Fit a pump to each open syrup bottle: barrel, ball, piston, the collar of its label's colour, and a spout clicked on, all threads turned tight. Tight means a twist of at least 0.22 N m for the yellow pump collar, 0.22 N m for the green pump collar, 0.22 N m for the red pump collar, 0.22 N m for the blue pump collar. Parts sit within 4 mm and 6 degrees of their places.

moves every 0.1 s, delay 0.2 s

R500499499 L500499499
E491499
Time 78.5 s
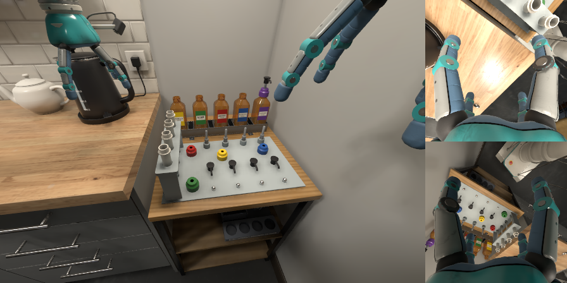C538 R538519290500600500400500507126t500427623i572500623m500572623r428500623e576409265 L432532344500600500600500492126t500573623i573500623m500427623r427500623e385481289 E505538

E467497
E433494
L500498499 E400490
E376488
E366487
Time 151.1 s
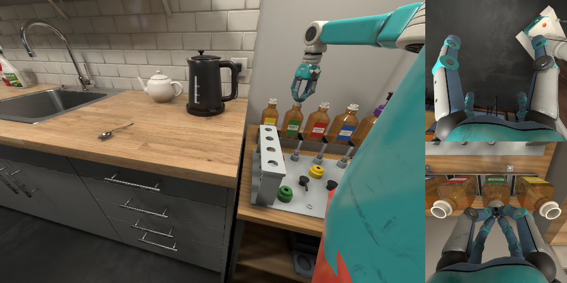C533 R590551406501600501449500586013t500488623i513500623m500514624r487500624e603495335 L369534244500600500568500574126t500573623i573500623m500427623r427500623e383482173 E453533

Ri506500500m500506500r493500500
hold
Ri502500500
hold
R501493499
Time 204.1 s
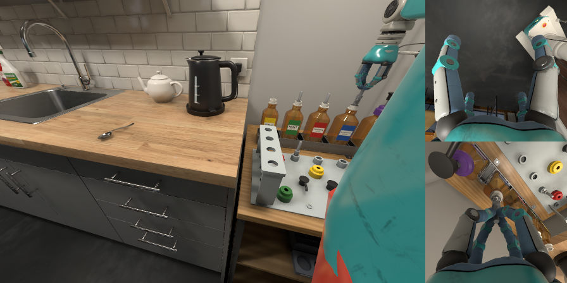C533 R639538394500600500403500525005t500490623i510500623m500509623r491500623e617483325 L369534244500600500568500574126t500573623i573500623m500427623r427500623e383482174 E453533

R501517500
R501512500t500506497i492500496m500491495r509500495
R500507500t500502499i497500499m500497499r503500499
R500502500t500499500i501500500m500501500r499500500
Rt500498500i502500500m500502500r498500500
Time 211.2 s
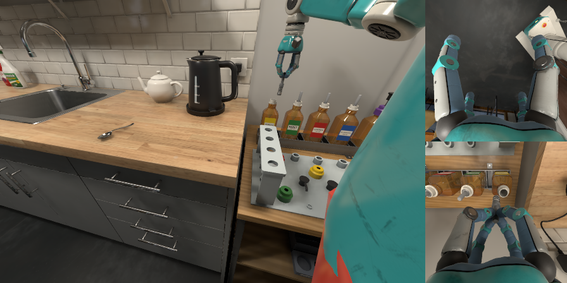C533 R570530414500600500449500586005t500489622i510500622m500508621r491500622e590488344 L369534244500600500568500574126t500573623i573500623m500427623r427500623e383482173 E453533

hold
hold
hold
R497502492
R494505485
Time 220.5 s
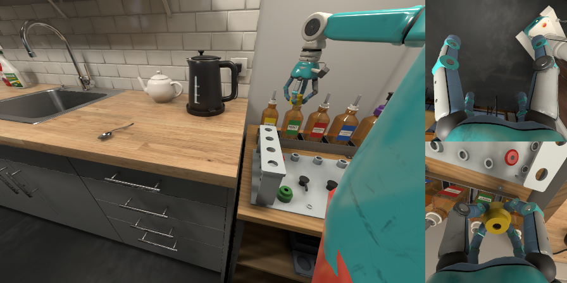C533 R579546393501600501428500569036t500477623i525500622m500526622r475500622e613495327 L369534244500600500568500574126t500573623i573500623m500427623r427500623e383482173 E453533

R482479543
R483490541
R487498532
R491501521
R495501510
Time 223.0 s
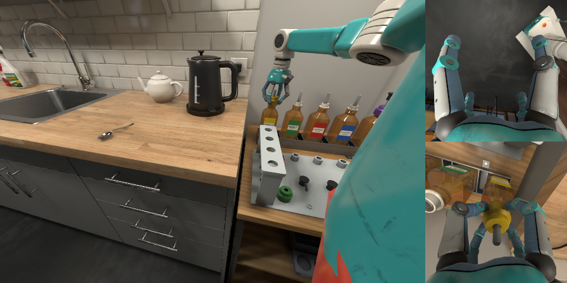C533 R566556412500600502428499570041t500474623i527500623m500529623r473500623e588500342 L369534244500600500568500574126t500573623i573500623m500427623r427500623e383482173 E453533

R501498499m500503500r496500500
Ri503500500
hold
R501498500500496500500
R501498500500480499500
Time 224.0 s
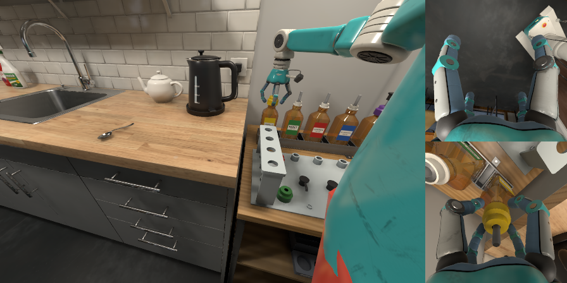C533 R566556412500600501402500522053t500467623i533500623m500533623r467500623e588499342 L369534244500600500568500574126t500573623i573500623m500427623r427500623e383482173 E453533

R500498500500452499500
R500499499499452500500
R500498499499452500500
R501498500500452500500t500503500i496500500m500497500r504500500
R501498500500452500500t500504500m500496500
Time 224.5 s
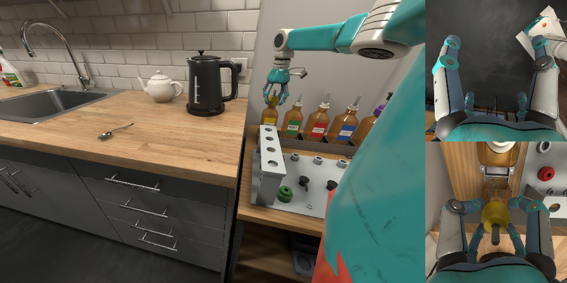C533 R566556412500600500422500438053t500467623i533500623m500533623r467500623e588497343 L369534244500600500568500574126t500573623i573500623m500427623r427500623e383482173 E453533

R500499499499455500500t500504500i496500500r504500500
R500499499499472500500t500504500i496500500m500496500r504500500
R501499500500490500500t500504500i496500500m500496500r504500500
Rt500504500i496500500r504500500
R501499499t500504500i496500500m500496500r499500500
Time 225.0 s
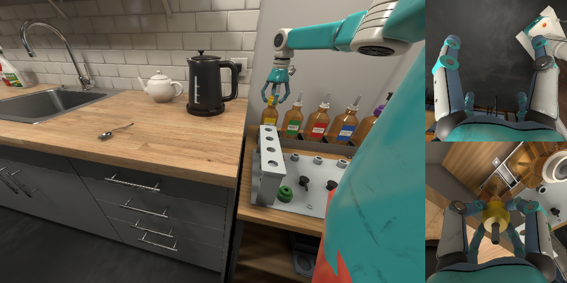C533 R566556412500600499480499402044t500472623i528500623m500529623r472500623e587496343 L369534244500600500568500574126t500573623i573500623m500427623r427500623e383482173 E453533

R501499499500500500500t500499500i498500500m500496500r499500500
Rt500504499i495500498m500495499r506500498
Rt500510496i487500495m500488495r516500494
R500499499500503500500t500516493i480500491m500481491r523500490
R500499499500521500500t500516493i478500490m500479490r524500490
R500498499500541500500t500514494i481500491m500482492r521500491
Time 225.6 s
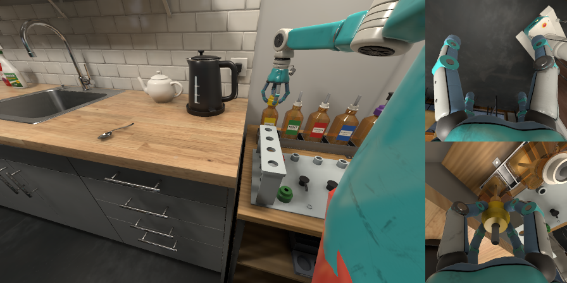C533 R566556412500600499480499402038t500474623i525500623m500526623r474500623e587496343 L369534244500600500568500574126t500573623i573500623m500427623r427500623e383482173 E453533

R500498500500551500500t500515494i479500490m500480491r522500490
R500498500500552500500
R500498500500552500500
R500498500500553500500
R500498500500553500500
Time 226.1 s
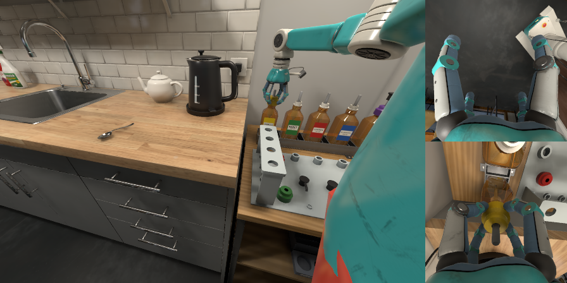C533 R566556412500600499417499445037t500475623i525500622m500525622r474500622e587497343 L369534244500600500568500574126t500573623i573500623m500427623r427500623e383482173 E453533

R500498500500552500500e500500499
R500498500501552500500
R500498500501552500500
R500498499500553500500
R501498499500552500500
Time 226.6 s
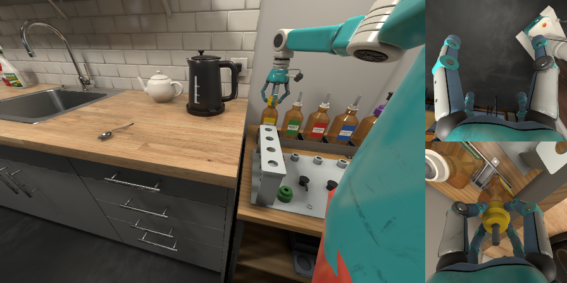C533 R566556412500600500407500538037t500475623i524500622m500525622r474500622e586498343 L369534244500600500568500574126t500573623i573500623m500427623r427500623e383482173 E453533

R501498500500552500500
R501498500500553501500t500513495i482499493m499483493r519499493
R500498499500553501500t500511496i485499494m499485494r517499494
R500498499500552500500t500510496m499486495r516499495
R500498500500552500500i485499494m499486495r516499494
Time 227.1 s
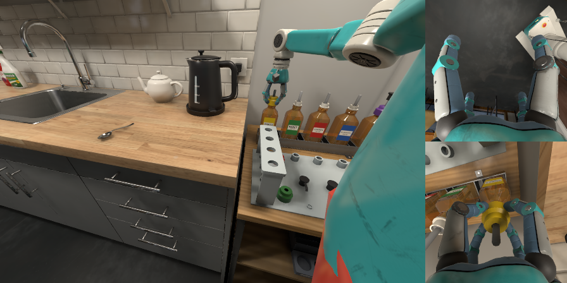C533 R566556412499600500479500598037t500475623i525500622m500525622r474500623e585501343 L369534244500600500568500574126t500573623i573500623m500427623r427500623e383482173 E453533

R500498500501552500500m499486495r516499494
R501498499501552500500
R501498499500553500500
R500498500500553500500
R500498500500552500500e497502500
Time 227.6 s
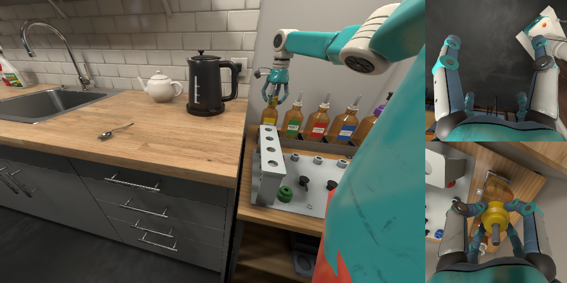C533 R566556412500600500569500573037t500475623i525500622m500525623r474500623e584503342 L369534244500600500568500574126t500573623i573500623m500427623r427500623e383482173 E453533

R500498499500552500500
R500498499501553500500
R500498500501553500500
R500498500500552501500t500508497i489499496m499489496r512499496
R500498499500552501500t500503499i496500499m500496499r504500499
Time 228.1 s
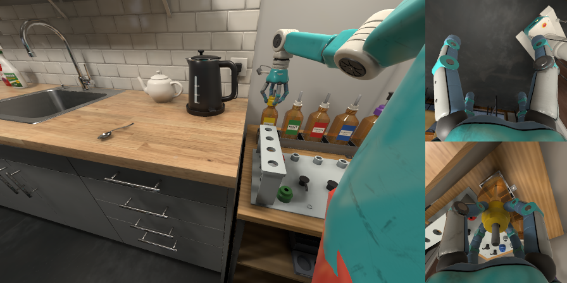C533 R566556412500600500599500484037t500475623i525500622m500526623r474500623e582505342 L369534244500600500568500574126t500573623i573500623m500427623r427500623e383482173 E453533

R500498499501545500500t500499500i501500500m500501500r499500500
R501498499500508500500t500498500i502500500m500502500r498500500
R501498499500469500500t500497500i503500500m500503500r497500500
R500499500500450500500t500496500i504500500m500504500r496500500
R501500499500446499500t500495500i506500500m500506500r495500500
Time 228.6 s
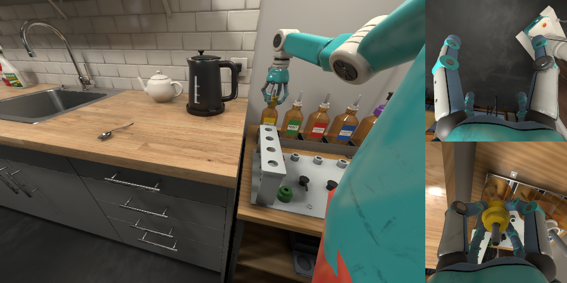C533 R566556412500600500577500436042t500472623i527500623m500528623r472500623e580508342 L369534244500600500568500574126t500573623i573500623m500427623r427500623e383482173 E453533

R501499499500445500500m500504500
R501499499500445500500i503500500e507492500
R501499499500446500500
R501498500500446500500
R501499499500446500500
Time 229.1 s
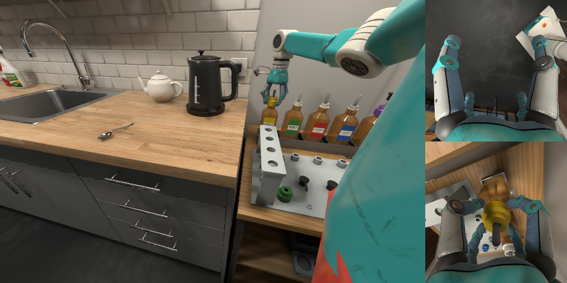C533 R566557412500600500595500530052t500467623i533500623m500533623r467500623e583505342 L369534244500600500568500574126t500573623i573500623m500427623r427500623e383482173 E453533

R500499500500446500500
R500499499500446500500
R501498499500445500500
R501498499500445500500
R501499500500446500500
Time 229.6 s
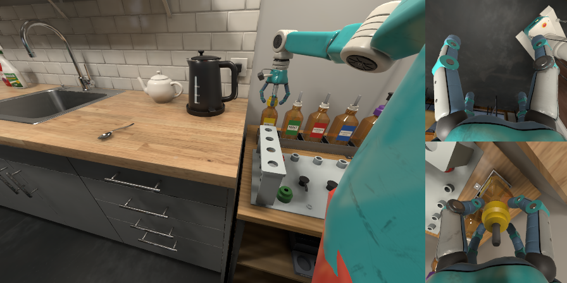C533 R566557412500600500525500597052t500467623i533500623m500533623r467500623e585502342 L369535244500600500568500574126t500573623i573500623m500427623r427500623e383482173 E453533

R501499500500446500500
R501499499500446500500
R501499499500446500500
R500499499500445500500
R500498500500445500500
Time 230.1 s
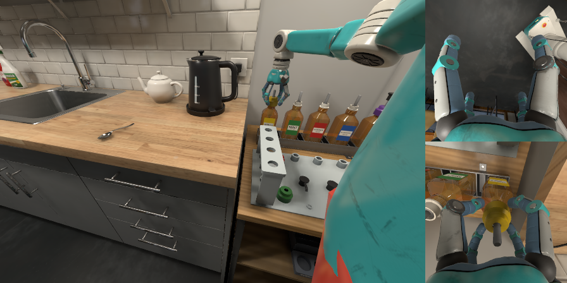C533 R566557412499600500432500573052t500467623i533500623m500533623r467500623e586500343 L369535244500600500568500574126t500573623i573500623m500427623r427500623e383482173 E453533

R500498500500446500500
R501499499500446500500
R501499499500446500500
R501499499500445500500
R500498500501445500500
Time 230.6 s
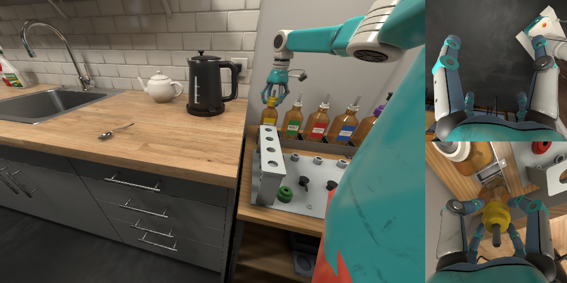C533 R566557412499600499402499481052t500467623i533500623m500533623r467500623e586499343 L369535244500600500568500574126t500573623i573500623m500427623r427500623e383482173 E453533

R500499500501446500500
R501499499500446500500t500504500i496500500m500496500r505500500
R501498499500446500500t500505500i495500500m500495500
R501498499500449500500r505500500
R501499499500468500500t500505500i495500500m500495500r506500500
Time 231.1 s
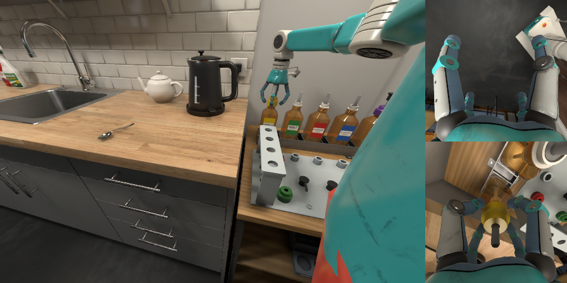C533 R566557412499600500464499407049t500469623i532500623m500532623r468500623e587497343 L369535244500600500568500574126t500573623i573500623m500427623r427500623e383482173 E453533

R500499500500488500500t500505500i495500500m500495500r506500500
Rt500499500i495500500r501500500
Rt500501500i499500500m500499500r503500499
R501499499500504500500t500508497i490500496m500490496r511500495
R501499500500522500500t500513495i484500493m500483493r519500492
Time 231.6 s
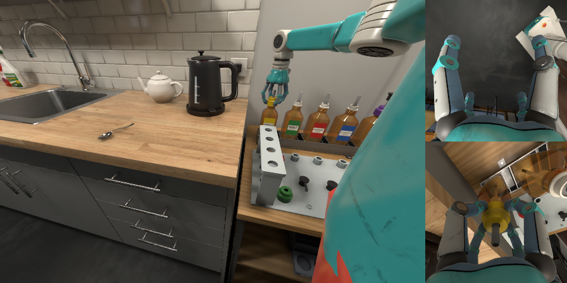C533 R566557412500600499502499400042t500472624i527500624m500527624r472500624e587496344 L369535244500600500568500574126t500573623i573500623m500427623r427500623e383482173 E453533

R501499500500543500500t500513495i483500493m500483493
R500499500500553500500e500500499
R500499499500554500500t500513495i482500492m500481492r520500492
R500498500500554500500t500514494i480500491m500479491r522500491
R500499500500555500500t500516493i477500489m500477489r524500489
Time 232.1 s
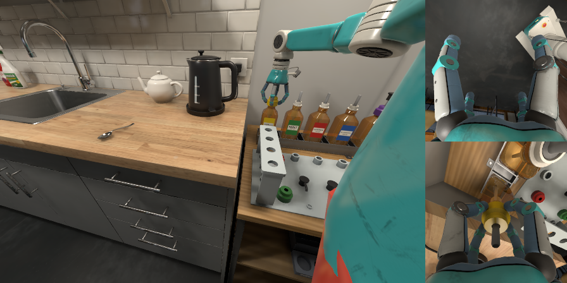C533 R566557412500600499443499418038t500474623i525500623m500526623r473500623e587497344 L369534244500600500568500574126t500573623i573500623m500427623r427500623e383482173 E453533

R500499500500555500500t500514495i481500492m500481492r520500492
R500499500500554500500t500512495i483500493m500483493r518500493
R500499500500554500500t500513495i481500492m500481492r520500492
R501499500501555500500t500511496i484500494m500484494r517500494
R501499499501555500500
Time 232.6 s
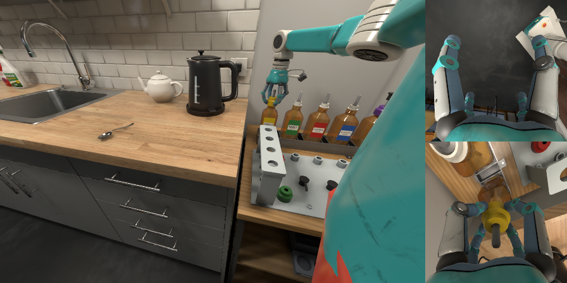C533 R566557413500600499400500504038t500474623i525500623m500526623r474500623e586498343 L369534244500600500568500574126t500573623i573500623m500427623r427500623e383482173 E453533

R500499499500554500500
R500499500500554501500
R500498500500555501500i484501494r517501493
R500499500500555500500
R501499500500554500500
